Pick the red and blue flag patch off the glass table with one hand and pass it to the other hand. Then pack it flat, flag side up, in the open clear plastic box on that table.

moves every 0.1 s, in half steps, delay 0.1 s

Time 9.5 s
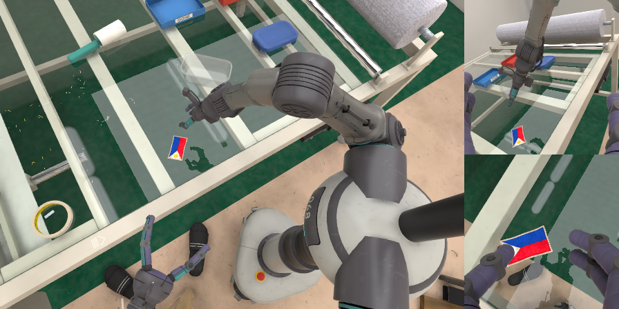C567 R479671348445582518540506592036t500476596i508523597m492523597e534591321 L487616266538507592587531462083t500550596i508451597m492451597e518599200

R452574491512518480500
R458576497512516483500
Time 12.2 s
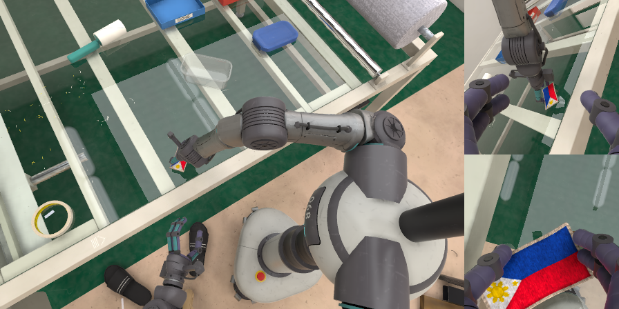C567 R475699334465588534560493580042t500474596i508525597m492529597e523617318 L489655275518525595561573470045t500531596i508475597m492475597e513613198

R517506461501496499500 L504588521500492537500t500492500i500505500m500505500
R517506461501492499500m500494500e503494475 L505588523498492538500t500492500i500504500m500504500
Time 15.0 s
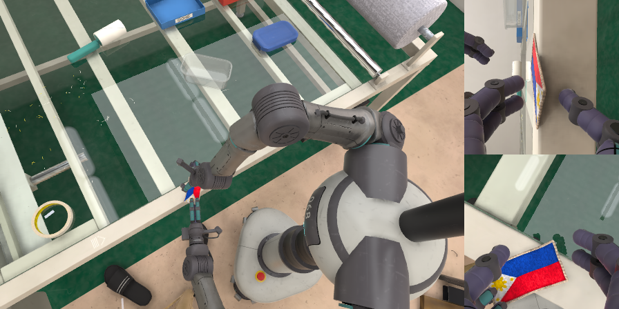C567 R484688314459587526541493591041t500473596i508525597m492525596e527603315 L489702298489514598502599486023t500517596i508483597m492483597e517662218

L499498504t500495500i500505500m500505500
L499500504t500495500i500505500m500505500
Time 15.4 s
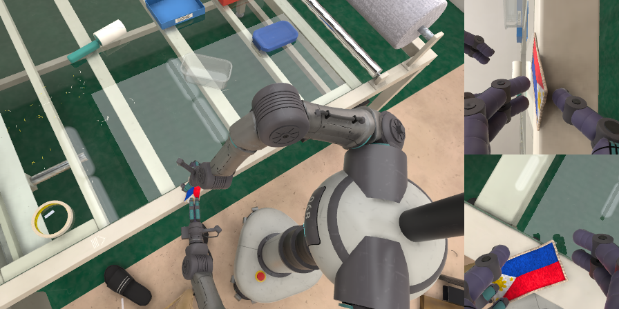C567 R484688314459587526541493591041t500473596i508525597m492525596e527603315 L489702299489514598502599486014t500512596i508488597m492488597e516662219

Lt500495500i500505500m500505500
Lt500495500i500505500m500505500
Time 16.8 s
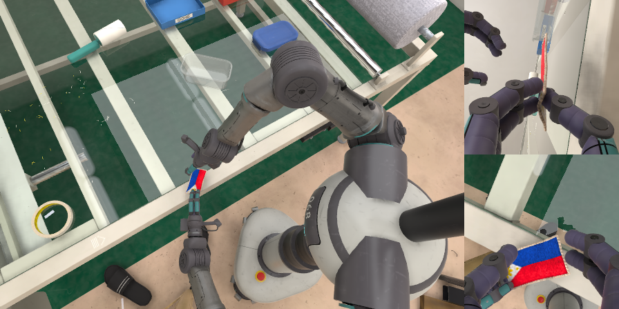C567 R487674321462592503546516587029t500479596i508519597m492519596e535591335 L490689304497496600516599504000t500504596i508495596m492495597e514660221

R522442540465508498500t500502500i500499500m500499500 L508446534524510479500
R524442541465508498500t500504500i500497500m500497500 L509446535526508481500
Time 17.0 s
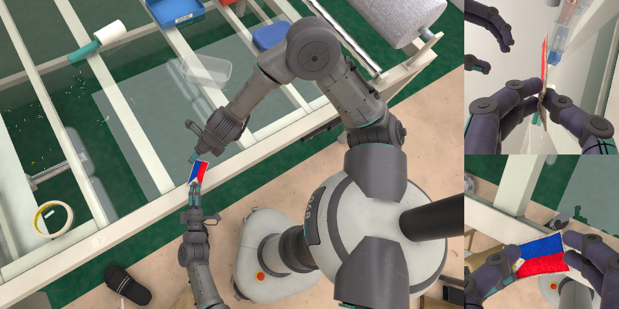C567 R489670324462592495548524584025t500482595i508518596m492518596e539591341 L490684307500489599522597510000t500504596i508495596m492495597e514659223

R522444543465506498500t500499501i500501501m500501501 L509448535526508481500
R522444543463506497500 L509450538524510479500
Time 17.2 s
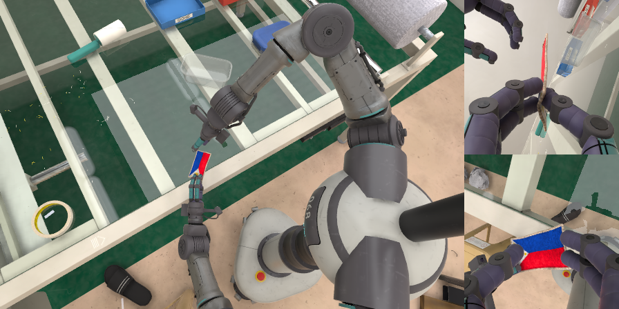C567 R491663329463591484551534579023t500483596i508517596m492517596e546592353 L491678311501480598530594519000t500504596i508495596m492495597e513659226

R524444544463506497500i500501500 L511450540524510479500
R524444544465506498500t500499500 L511450540526508481500
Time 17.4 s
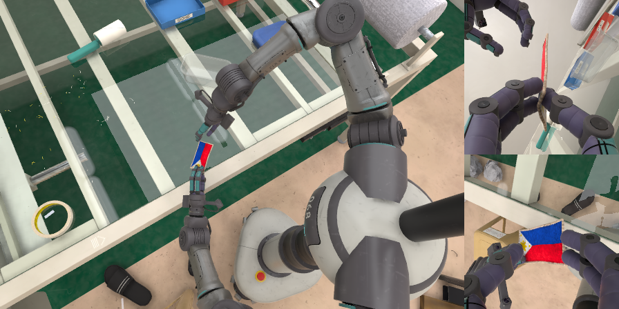C567 R494657333463589473553544572025t500482596i508518597m492518597e554596363 L492673315503471596537589526000t500504596i508495596m492495597e513659229

R524446544466508497500 L511450540526508481500
R524446544466508497500 L511450540524510479500
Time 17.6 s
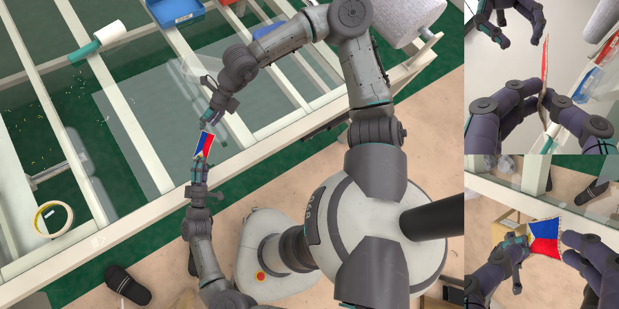C567 R497650339463584460556554563026t500481596i508518597m492519597e565602371 L494666321504460591546582534000t500504596i508495596m492495597e514660236

R521444544465508498500 L509450541524510479500
R519444543465508498500 L511450540523508480500
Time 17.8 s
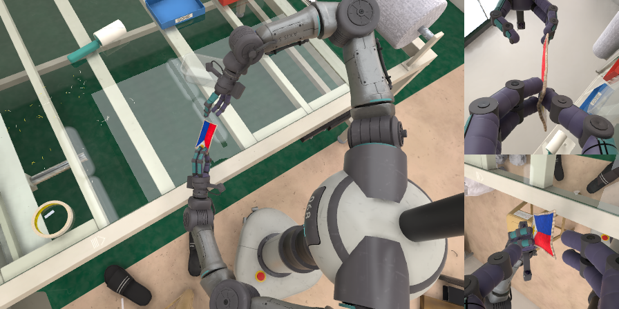C567 R499646342463580453557560556026t500481596i508518597m492519597e568604373 L494662324504453588552576538000t500504596i508495596m492495597e515660239

R515456533472504497500 L508460528519506485500
R508478514 L504480513510504493500
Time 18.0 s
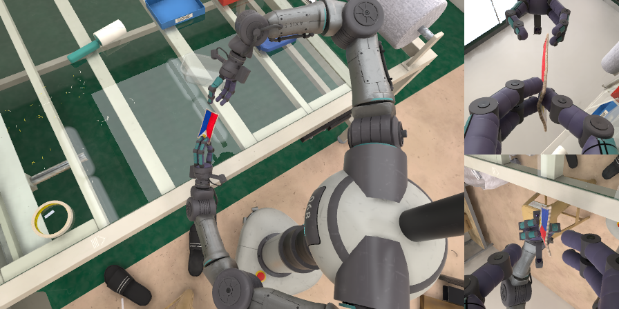C567 R501640347462574444559566546026t500481596i508518597m492519597e572607375 L496657328503446584558569542000t500504596i508495596m492495597e516659244

R501494501497500500500
R500500500 L500500500
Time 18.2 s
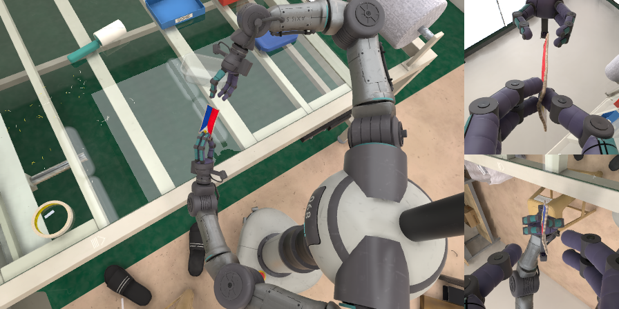C567 R501638347463572441560567544026t500481596i508518597m492519597e573608376 L496655329503444583560567544000t500504596i508495596m492495597e516659246

hold
R490514496496500496500t500504500i500497500m500496500
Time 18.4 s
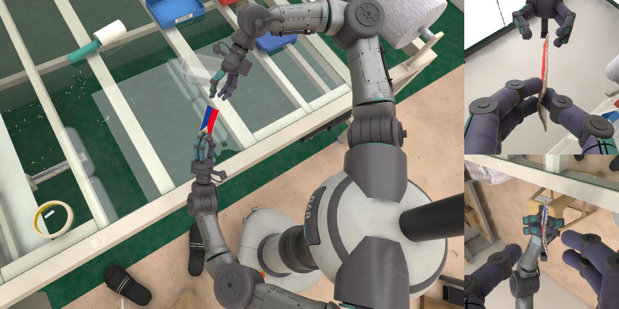C567 R501638348462572441559567544026t500481596i508518597m492519597e573608376 L496655329503444583560567544000t500504596i508495596m492495597e516659247

R472538488489498491500t500505500i500495500m500494500
R466544485486496491500t500505500m500494500
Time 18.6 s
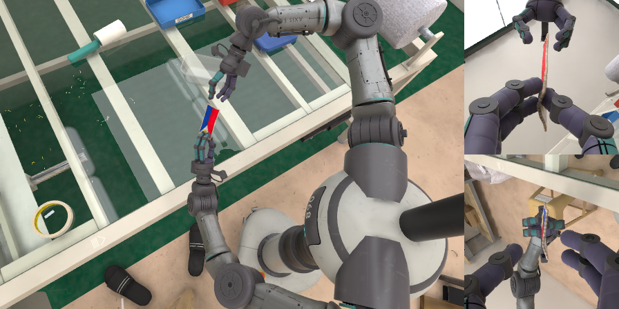C567 R500640347464571440561567543023t500483596i508517597m492517597e572608375 L496655329503444583560567544000t500504596i508495596m492495597e516659247

R478530486t500505500i500495500m500494500
R493514490t500505500i500495500m500494500
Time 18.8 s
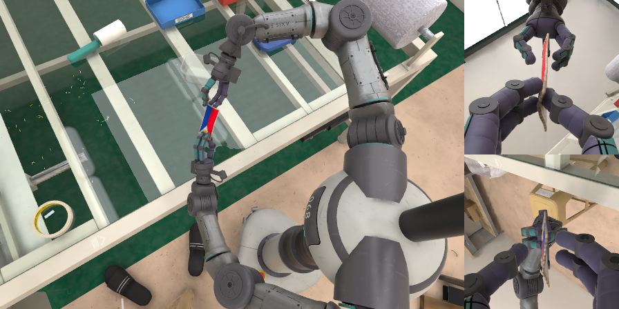C567 R496645345467569436562567540016t500486596i508514597m492513597e566609374 L496656329503444583560567544000t500504596i508495596m492495597e516659247

Rt500505500i500495500m500494500
Rt500505500i500495500m500494500
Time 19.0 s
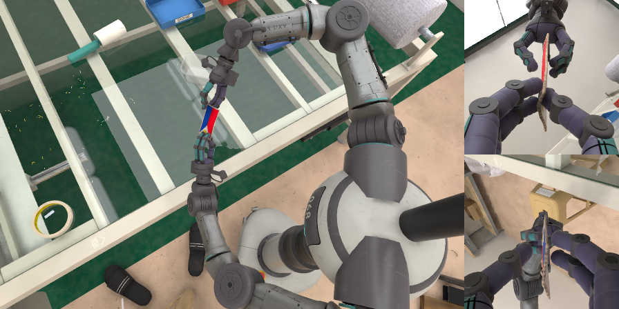C567 R496646344467569436562567540010t500489596i508511597m492510597e565609374 L496655329503444583560567544000t500504596i508495596m492495597e516659247

Rt500505500i500495500m500494499
Rt500505500i500495500m500494499
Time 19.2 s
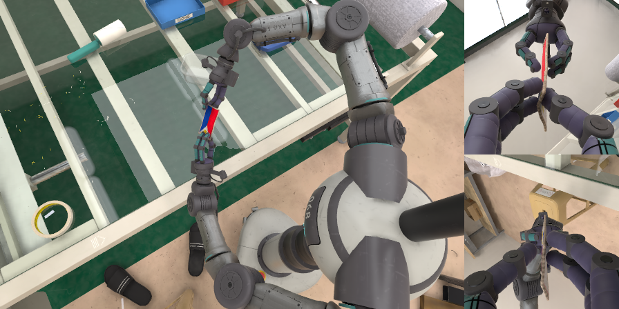C567 R496646344467569436562567540004t500492596i508508597m492507597e565609374 L496655329503444583560567544000t500504596i508495596m492495597e516659247

Rt500505500i500495500
Rt500501500m500499500
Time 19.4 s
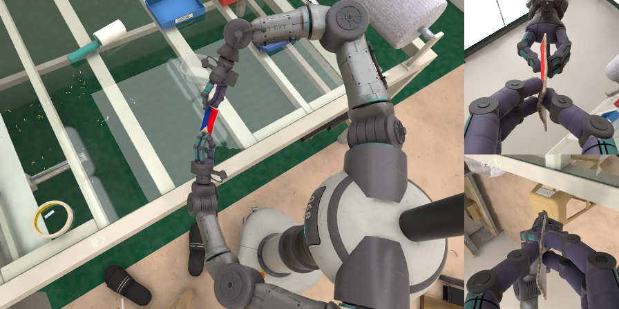C567 R496646344467569436562567540000t500494597i508506597m492504597e565609374 L496655329503444583560567544000t500504596i508495596m492495597e516659247

Rt500505497i500497498m500496498
Rt500510494i500494496m500493496
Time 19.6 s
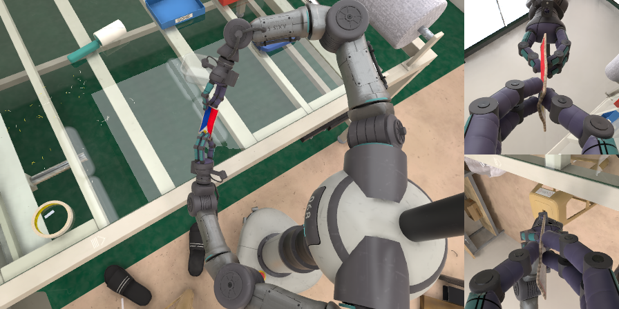C567 R496646344467569436562567540000t500494597i508505598m492504597e565609374 L496655329503444583560567544000t500504595i508495596m492495597e516659247

R499500499i500495497 L501500499t500497498i500503499m500503498
Rt500509496i500494498m500493497 L500502497t500499500i500501500m500501500
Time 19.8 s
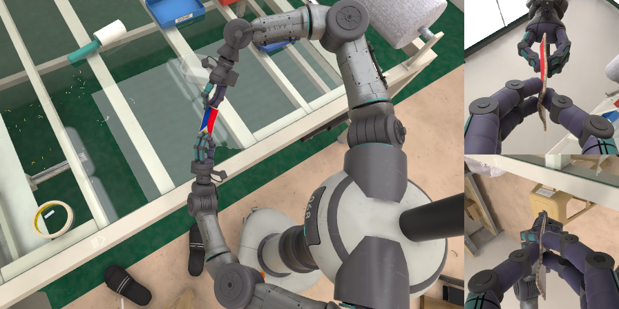C567 R496646344467569436562567540000t500495596i508505597m492504597e565609374 L496655329503444583560567544000t500504596i508495596m492495597e516659247

Ri500493497 L499506490t500501500i500499500m500499500
L500510483
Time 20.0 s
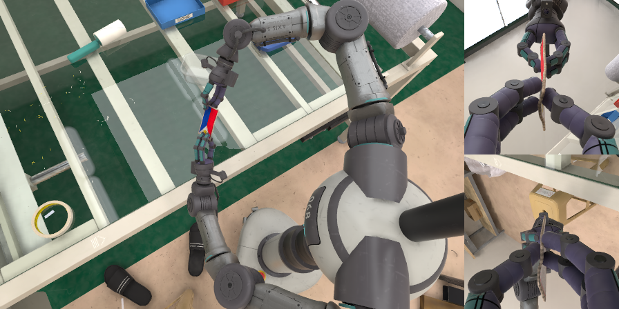C567 R495646344467569436562567540000t500495596i508505597m492504597e565609374 L496656328503444583560567544000t500505596i508494597m492494597e516659246

R503496517504508499500 L499520470t500501499i500499499m500499499
R505494548509522497500 L498530455i500499500m500498500
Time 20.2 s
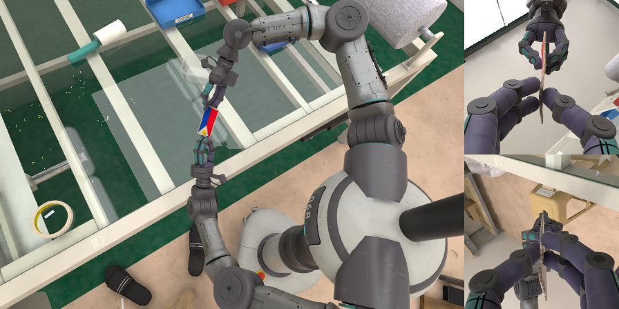C567 R496646346466570437563567539000t500495596i508505597m492504597e566609374 L495658325503444583560567544000t500505596i508494596m492494596e516660244

R506496569513532499500 L498536446t500505500i500495500m500495500
R505502576514534497500 L499534448t500509500i500491500m500492500
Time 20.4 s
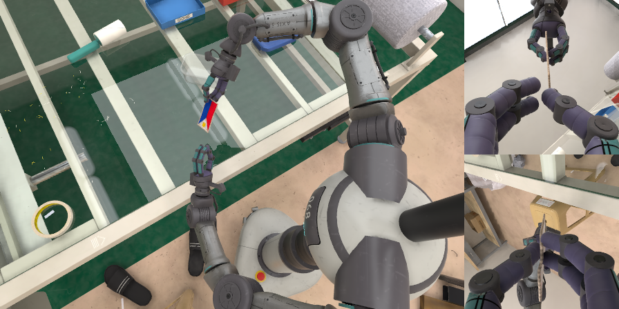C567 R496645351461572442567565536000t500495596i508505597m492504597e567609375 L495661321503444583560567544002t500506595i508493596m492493596e516661241

R500506578516534496500 L500526460t500512500i500489500m500489500
R498510578516536496500 Lt500512500i500488500m500488500
